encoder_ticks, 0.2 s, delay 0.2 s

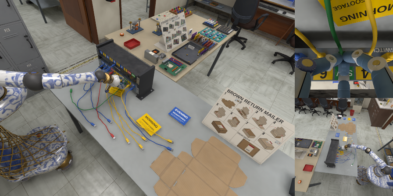R joints 57 87 64 48 -53 31 -84, 739 -365 88, 70 1 -71, 36 86 36, 1, tips 0 -11 146, 11 1 146, -3 2 145. Torso joints 587. Base. Camera 199 -1026 944, 51 39 -77, 68 -73 8
2699,3042,2782,2596,1448,2401,1091,1,0,-11,146,11,1,146,-3,2,145,587,0,0,2048

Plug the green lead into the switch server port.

2679,3062,2799,2564,1455,2396,1062,0,0,-5,143,0,0,142,1,0,142,587,0,0,2049
